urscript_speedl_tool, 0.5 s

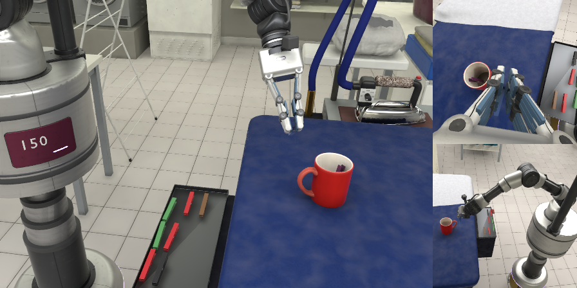R 161 393 760, 18 77 -61, -98 22 -1, 10. Camera 1471, 1 51 86, 100 -1 0

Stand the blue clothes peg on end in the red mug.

speedl(in_tool([-0.047, -0.102, -0.049, 0.21, 0.23, -0.78]), a=5)
rq_move(255)
